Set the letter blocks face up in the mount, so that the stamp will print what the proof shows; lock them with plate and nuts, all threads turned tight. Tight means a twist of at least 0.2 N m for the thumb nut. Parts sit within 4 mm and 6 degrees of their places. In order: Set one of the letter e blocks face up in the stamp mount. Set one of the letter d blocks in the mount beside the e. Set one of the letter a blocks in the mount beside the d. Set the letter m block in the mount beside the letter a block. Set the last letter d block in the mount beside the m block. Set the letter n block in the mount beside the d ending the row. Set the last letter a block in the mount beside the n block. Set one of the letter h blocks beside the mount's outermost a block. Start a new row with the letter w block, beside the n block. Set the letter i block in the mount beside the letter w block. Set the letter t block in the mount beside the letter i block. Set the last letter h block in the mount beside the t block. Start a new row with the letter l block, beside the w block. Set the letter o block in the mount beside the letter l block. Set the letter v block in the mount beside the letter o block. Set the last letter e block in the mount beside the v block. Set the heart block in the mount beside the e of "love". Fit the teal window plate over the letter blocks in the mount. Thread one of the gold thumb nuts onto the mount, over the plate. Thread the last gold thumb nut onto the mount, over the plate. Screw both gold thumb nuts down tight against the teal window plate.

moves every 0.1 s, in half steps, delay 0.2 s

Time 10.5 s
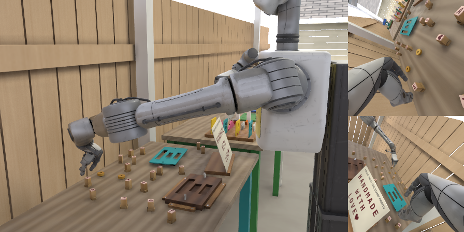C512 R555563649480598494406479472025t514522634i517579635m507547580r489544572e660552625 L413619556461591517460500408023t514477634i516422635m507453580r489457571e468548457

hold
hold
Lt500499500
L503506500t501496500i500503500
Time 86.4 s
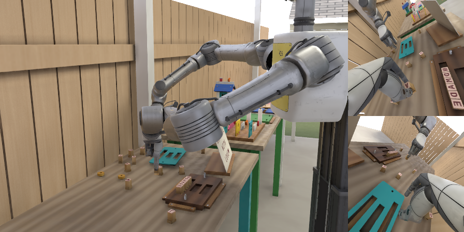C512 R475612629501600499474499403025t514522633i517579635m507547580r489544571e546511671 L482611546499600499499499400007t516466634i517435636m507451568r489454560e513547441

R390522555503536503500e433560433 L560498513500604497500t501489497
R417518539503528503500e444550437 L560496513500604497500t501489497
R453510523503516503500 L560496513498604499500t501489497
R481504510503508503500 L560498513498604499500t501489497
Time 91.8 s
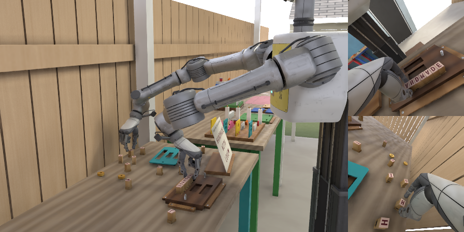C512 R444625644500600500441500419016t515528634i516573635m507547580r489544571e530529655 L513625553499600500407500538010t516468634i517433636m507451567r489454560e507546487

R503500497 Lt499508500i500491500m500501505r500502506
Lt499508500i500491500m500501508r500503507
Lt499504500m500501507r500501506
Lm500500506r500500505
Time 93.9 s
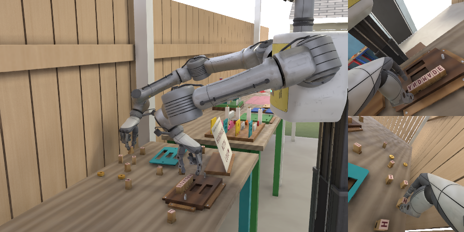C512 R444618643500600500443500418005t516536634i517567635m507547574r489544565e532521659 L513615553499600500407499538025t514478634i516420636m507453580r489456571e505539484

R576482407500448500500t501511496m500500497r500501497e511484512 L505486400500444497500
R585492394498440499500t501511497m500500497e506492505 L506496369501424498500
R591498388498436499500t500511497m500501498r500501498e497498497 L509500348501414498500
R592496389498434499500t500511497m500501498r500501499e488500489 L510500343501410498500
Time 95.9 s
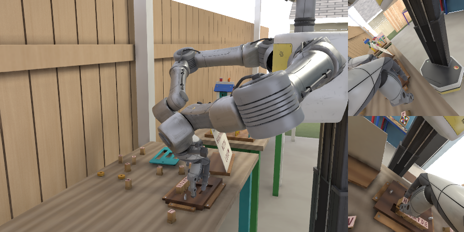C512 R515613557500600500592500460006t516536634i517567635m507549567r489546560e514518635 L517608485500600500447500415025t514478634i516420636m507453580r489456571e542526395

Rt500511497
Rt500511497
R500498503t500511497 L503498503
R499500504t500511497
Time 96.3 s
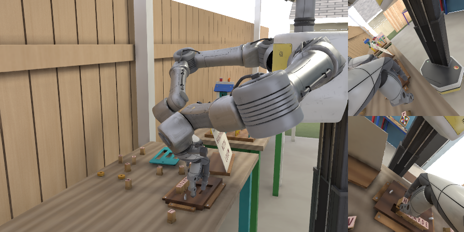C512 R516614557500600500592500460006t516536634i517567635m507549567r489546560e514518635 L517608485500600500447500415025t514478634i516420636m507453580r489456571e542526396

Rt500511497 L502500504
Rt500511497
Rt500511497
Rt500511497
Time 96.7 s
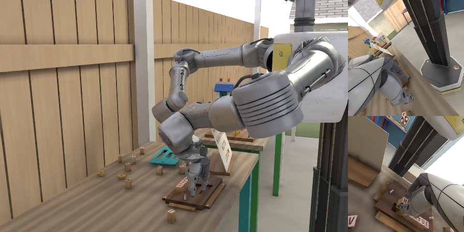C512 R515614558500600500592500460006t516536634i517567635m507549567r489546560e514518635 L517608485500600500447500415025t514478634i516420636m507453580r489456571e542526396

Rt500511497
R500500503t500511496
R499502504t500511496
R502508504502500504500t500511497
R504516501502500507500t500511497
R507522498504500511500t500511497
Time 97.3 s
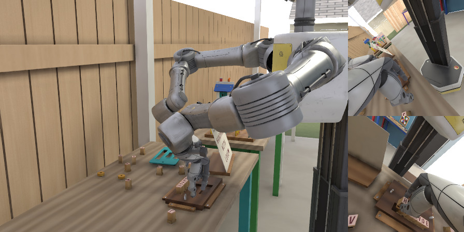C512 R515614558500600500592500460006t516536634i517567635m507549567r489546560e514518635 L517608485500600500447500415025t514478634i516420636m507453580r489456571e542527396

R505526497504500511500t500511497
R504524498503500508500t500511497
R504520498503500505500t500511497
R503516500t500511497
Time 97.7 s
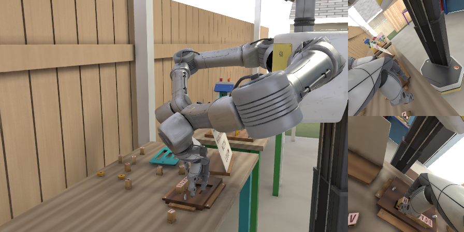C512 R515619558493600503591507460006t516536634i517567635m507549567r489546560e513520633 L517608485500600500447500415025t514478634i516420636m507453580r489456571e542526396

R504512501t500511497
Rt500511497
R506500500499500502500t500511497
R507498498t500511497
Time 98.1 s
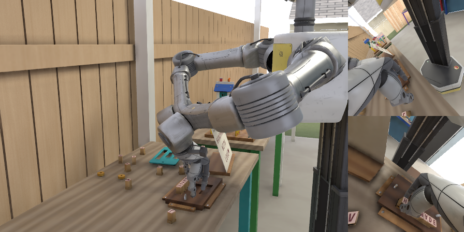C512 R515623558492600504591509460006t516536634i517567635m507549567r489546560e513522632 L517608485500600500447500415025t514478634i516420636m507453580r489456571e542526396

R506500500498500499500t500511497
R500502503497500492500t500511497
R496504505495500488500t500511497e500514494
R495506503495500488500t500511497
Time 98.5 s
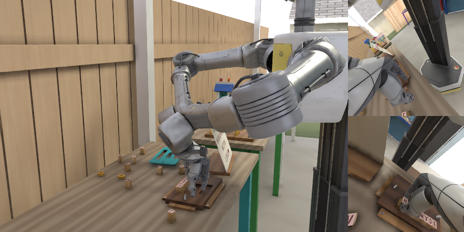C512 R516623557491600503591509460006t516536634i517567635m507549567r489546560e513522633 L517608485500600500447500415025t514478634i516420636m507453580r489456571e542526396

R496504502497500492500t500511497
R497502500498500496500t500511497
R500502500t500511497
R502504501t500511497
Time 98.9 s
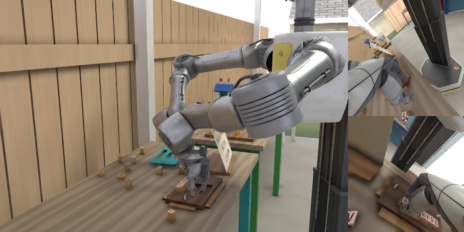C512 R515624557499600500592501460006t516536634i517567635m507549567r489546560e514525632 L517608485500600500447500415025t514478634i516420636m507453580r489456571e542526396

R502504501t500511497
Rt500511497
Rt500511497
Rt500511497
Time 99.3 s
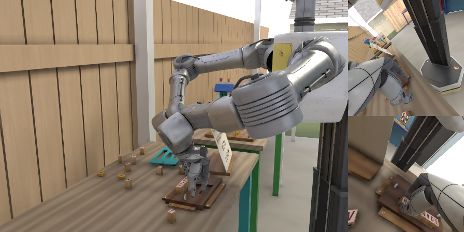C512 R515625557500600500592500460006t516536634i517567635m507549567r489546560e514526632 L517608485500600500447500415025t514478634i516420636m507453580r489456571e542526396

Rt500511497
Rt500506498i501493498
R502498501t500501500i500499500
Rt500499500i500501500
hold
Rt500499500
Rt500499500i500501500
R504492501t499496500i500504500
R504478501t499491500i500509500m500499505r500498504
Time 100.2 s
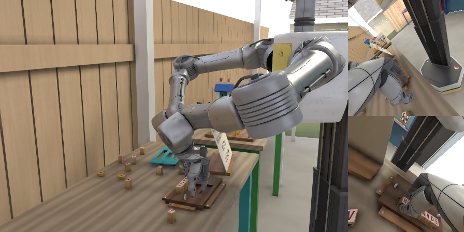C512 R514625557500600500592500460008t516535634i517569635m507549567r489546560e513526632 L517608485500600500447500415025t514478634i516420636m507453580r489456571e542526396

R500462503t498489500i499510500m500498508r500497507
R496450505500504500500i500506500m500498508r500497507
R485450511501514498500i500501500m500500507r500499506e504464517
R460470524505532497500r500500504
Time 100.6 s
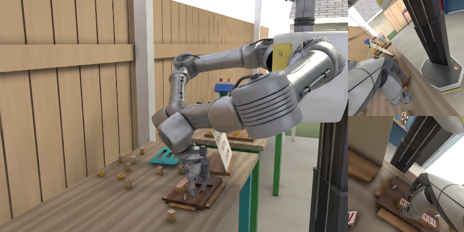C512 R514620557500600500591500459022t514525634i516579635m507547574r489544565e514521634 L517608485500600500447500415025t514478634i516420636m507453580r489456571e542526396

R430490540509556492500m500501503
R403500556511578488500r500500502e521498537
R384500568512592486500e521500534
R376498575510598485500e519504530
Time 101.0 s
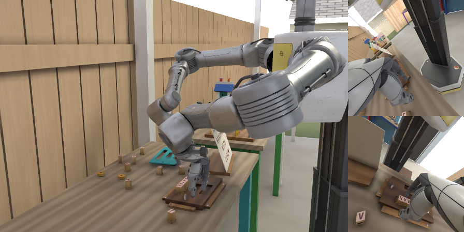C512 R507614562503600504580500440024t514522634i517579635m507547579r489543570e516518638 L517608485500600500447500415025t514478634i516420636m507453580r489456571e542526396

R376498575506600484500e514508520
R374500576505600483500 L504498501
R374500576502600483500
R377502576497600482500e502526501 L503500500
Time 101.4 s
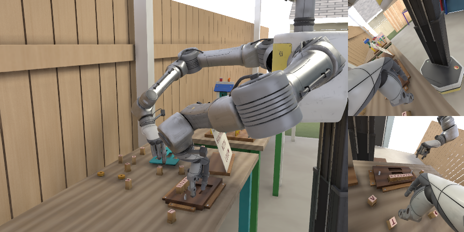C512 R479614578520598502516499401025t514522634i517579635m507547580r489543571e520518645 L517608486500600500447500415025t514478634i516420636m507453580r489456571e542526396

R381504574495596485500e497524495
R395514568492586488500e498534490
R420520555494568492500e501544490
R452524533495544496500
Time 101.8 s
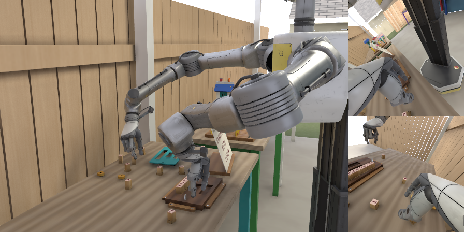C512 R456615591529595486456500410025t514522634i517579635m507547580r489543571e521522646 L517608486500600500447500415025t514478634i516420636m507453580r489456571e542527396

R478520516498522499500
R495510503
R501502498502502501500
hold
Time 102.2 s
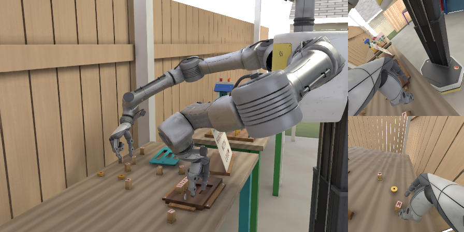C512 R444619599526592472428500431025t514522634i517579635m507547580r489543571e521528644 L517608486500600500447500415025t514478634i516420636m507453580r489456571e542526396

hold
hold
hold
R503496497
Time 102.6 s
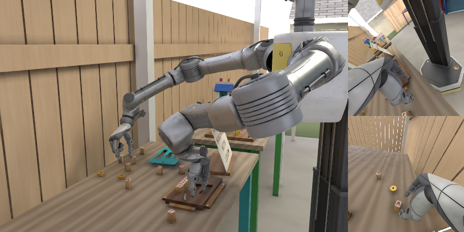C512 R444619599526593473427500432025t514522634i517579635m507547580r489543571e521528644 L517608486500600500447500415025t514478634i516420636m507453580r489456571e542526396

hold
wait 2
R507506495t501504500i500498500
R508514491t500503500
R513526485t500507499i500494499m500500499r500501499
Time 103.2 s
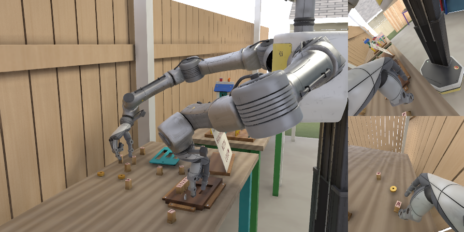C512 R444619598526593473427500432025t514522634i517579635m507547580r489543571e521528644 L517608486500600500447500415025t514478634i516420636m507453580r489456571e542526396

R514532481499498502500t500502500i499498500m499500501r500501500
R512530486t500503500i500498500m499500500
R507520495t500506499i500495499m500500499r500500498
R503508500t500499500i500499500m500500501r500499500
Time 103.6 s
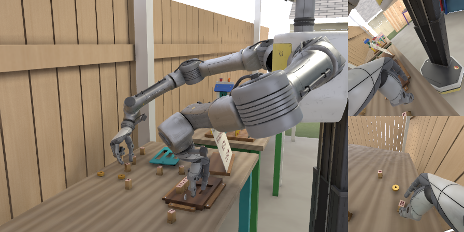C512 R445624595526593473427500431017t515528634i516575635m507547579r489544571e521531643 L517608486500600500447500415025t514478634i516420636m507453580r489456571e542526396

Rm500500501
hold
hold
hold
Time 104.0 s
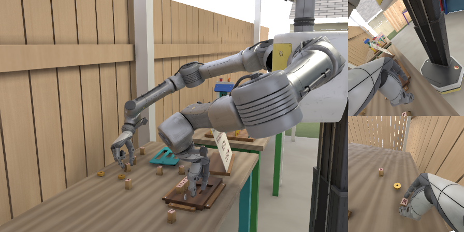C512 R446627595526593472428499431016t515528634i516574635m507547580r489543571e521534642 L517608486500600500447500415025t514478634i516420636m507453580r489456571e542526396

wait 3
Rt501504500i500497500
Rt501505500i500496500
Rt501505500i500495500
Rt501504500i500495500
Rt501504500i500495500
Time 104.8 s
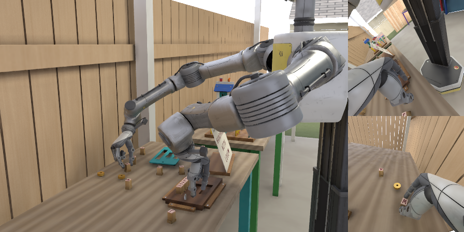C512 R446627595526593472428499431012t515531634i517572635m507547580r489543571e521534642 L517608486500600500447500415025t514478634i516420636m507453580r489456571e542526396

Ri500495500
Rt500499500i500499500
Rt500504499i500495499m500500499
Rt501509497i501492497m500500497r500501497
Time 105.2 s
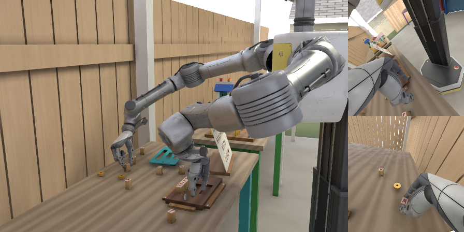C512 R446627595526593472428499431007t516534634i517568636m507547580r489543571e521534642 L517608486500600500447500415025t514478634i516420636m507453580r489456571e542526396

Rt501512496i502489496m500500496r500500497
R504490501t501511497r500500497
R504474501t501511497m500500497r500500497
R507448498500498500500t500511497m500500497r500500497e496462510
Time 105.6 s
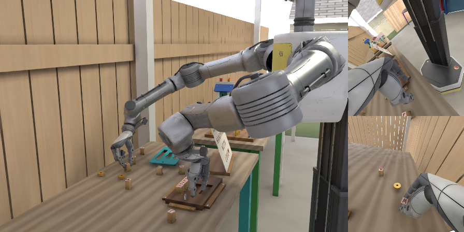C512 R446627595526593472428500431006t516535634i517566635m507547576r489543568e522534643 L517608486500600500447500415025t514478634i516420636m507453580r489456571e542526396

R512420492500492500500t501511497m500500497r500500497e495442514
R531418477500476500500t501511497m500500497r500501497
R562444456500452500500t501511497m500500497r500501497
R592472435500430500500
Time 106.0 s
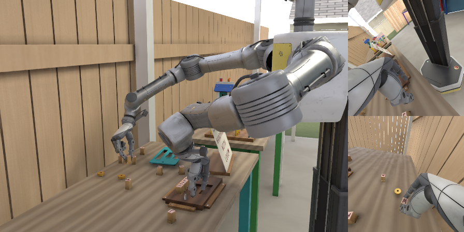C512 R449614593527593475433499426006t516535634i517566635m507547573r489544564e522523647 L517608486500600500447500415025t514478634i516420636m507453580r489456571e542526396

R611490419501414498500t501511497i501490497m500500497r500501498e481502470
R622496410500406497500e469506454
R626498408500404497500e467508447
R629500408500404497500t501511497m500501498r500501499e463510436
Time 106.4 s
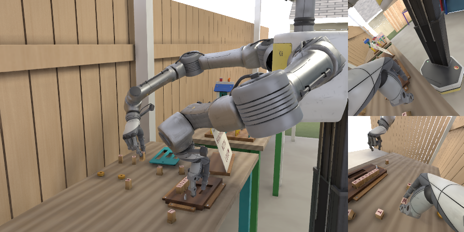C512 R467611581535593491474500403006t516535634i517566635m507547570r489545562e521522646 L517608486500600500447500415025t514478634i516420636m507453580r489456571e542526396

R629498408501402498500e461506426
R630498410501402498500e459510413
R633500409500402497500e458510399
R624502417500410497500t501511497e462508395
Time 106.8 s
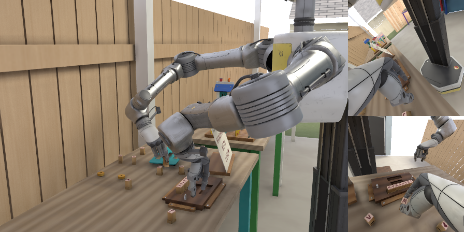C512 R493611563533593516541501409006t516535634i517566635m507548568r489546560e514522635 L517608485500600500447500415025t514478634i516420636m507453580r489456571e542526396

R613510426498418499500t501511497e469518393
R586514445500438500500t501511497e480520413
R553514467500462500500t501511497e489516440
R526510488501484498500t501511497
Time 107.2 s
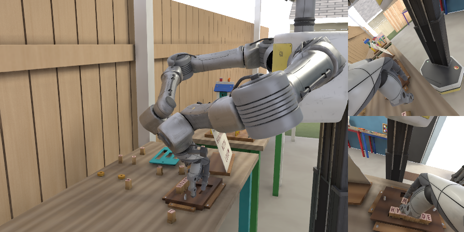C512 R516612548519593532587500450006t516535634i517566635m507548567r489546560e507523615 L517608485500600500447500415025t514478634i516420636m507453580r489456571e542526396

R510504498t501511497
R503500500498500499500t501511497
Rt501511497
Rt501511497
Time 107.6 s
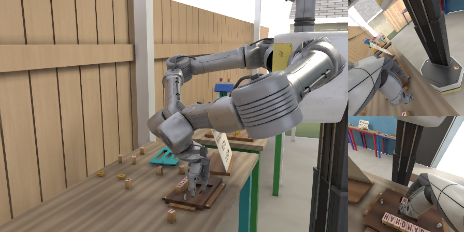C512 R520614545515592535592500460006t516535634i517566635m507548567r489546560e506525607 L517608485500600500447500415025t514478634i516420636m507453580r489456571e542526396

R502504501500500503500t501511497
R502510501500498506500t501511497
R504518501502498507500t501511497
R506524500503500508500t501511497
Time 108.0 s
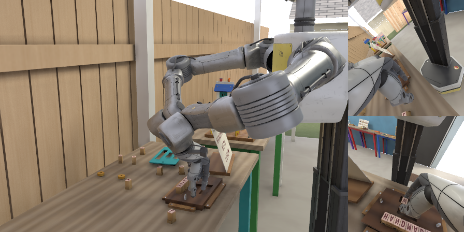C512 R520615545514593535592501460006t516535634i517566635m507548567r489546560e506525607 L517608485500600500447500415025t514478634i516420636m507453580r489456571e542526396

R506528502505500510500t501511497
R506524502502500510500t501511497
R504518501502500507500t501511497
R503514503t501511497
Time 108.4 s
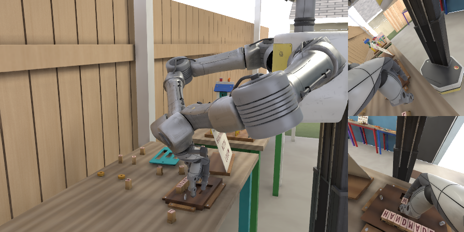C512 R521620545508592537592508461006t516535634i517566635m507548567r489546560e506528605 L517608485500600500447500415025t514478634i516420636m507453580r489456571e542526396

R503510503t501511497
R504504501t500511497
R506500500t500511497
R507500498t500511497
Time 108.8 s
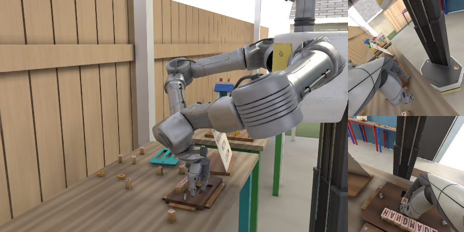C512 R521623545507592538592509461006t516535634i517566635m507548567r489546560e506529605 L517608485500600500447500415025t514478634i516420636m507453580r489456571e542526396

R504500501497500497500t500511497
R500502503495500490500t500511497
R498504506495500488500t500511497
R496506507495500488500t500511497e503512497
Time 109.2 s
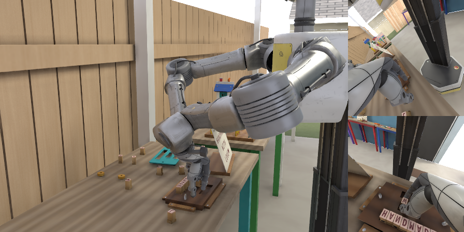C512 R521623544509593536592506461006t516535634i517566635m507548567r489546560e506530605 L517608485500600500447500415025t514478634i516420636m507453580r489456571e542526396

R498504506t500511497e503510500
R500502503t500511497e501508496
R502502504t500511497e501506498
R502502504t500511497e500502497
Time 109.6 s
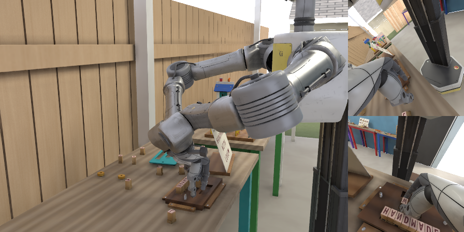C512 R521624545515593534592500461006t516535634i517566635m507548567r489546560e507532605 L517608485500600500447500415025t514478634i516420636m507453580r489456571e542526396

R503504503t500511497
Rt500511497
Rt500511497
Rt500511497
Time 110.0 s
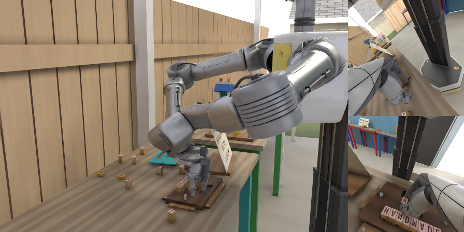C512 R521625545515593534592500461006t516535634i517566635m507548567r489546560e507532605 L517608485500600500447500415025t514478634i516420636m507453580r489456571e542526396

Rt500511497
Rt500511497
R502500501498500499500t500511497
R502500504t500511497
R502500504t500511497
Rt500511497
Rt500511497
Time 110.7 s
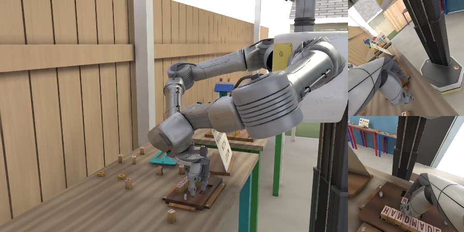C512 R521625545515593534592499461006t516535634i517566635m507548567r489546560e507533605 L517608485500600500447500415025t514478634i516420636m507453580r489456571e542526396

Rt500511497
Rt500508498i501492498
Rt500503499i500497499
R503498503t500499500i500501500
hold
R504498501t500499500
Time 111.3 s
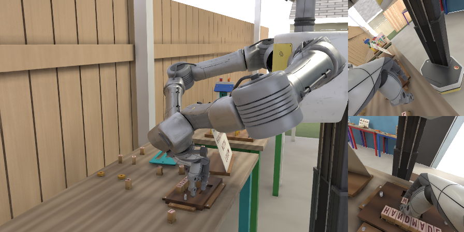C512 R521625545515593534592499461007t516535634i517567635m507548567r489546560e507533605 L517608485500600500447500415025t514478634i516420636m507453580r489456571e542526396

Rt500499500i500501500
R506496500t500498500i500502500
R506484500t500498500
R504468501
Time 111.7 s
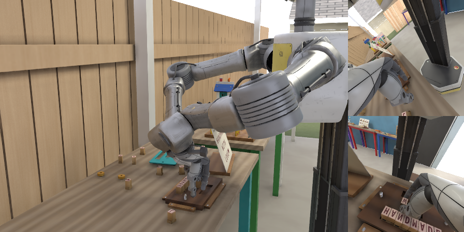C512 R521625545515593534592499461010t516533634i517569635m507548567r489546560e507533605 L517608485500600500447500415025t514478634i516420636m507453580r489456571e542526396

R499452504t500499500i500501500m500499505r500499504
R492446512499504502500t500499500m500499506r500499506
R474462536492514503500i500501500m500500506r500499506e505468552
R453484560485524508500m500500503r500499506
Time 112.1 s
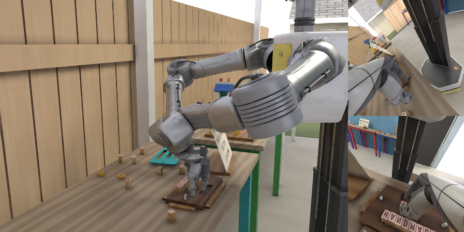C512 R521619545515593534592500461012t515531634i517570635m507548569r489546561e506529607 L517608485500600500447500415025t514478634i516420636m507453580r489456571e542526396

R426496587478534513500m500500502r500499505
R410498608474542517500m500500502r500499503
R403500617473546522500m500500502e562488632
R401500618473546524500t500499500m500500502e564492612
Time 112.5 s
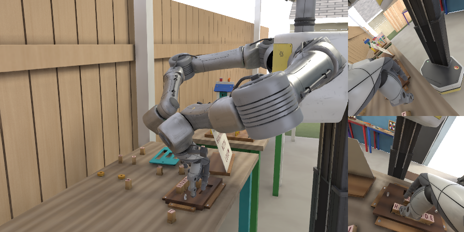C512 R511614555514596523585500447013t515530634i517572635m507547574r489544570e510524624 L517608485500600500447500415025t514478634i516420636m507453580r489456571e542526396

R401498615476546527500m500500502e566496598
R402498614478546528500m500500502r500500501e565502584
R404500612481546531500m500500502e561506570
R401500613485548532500m499500502e555508556
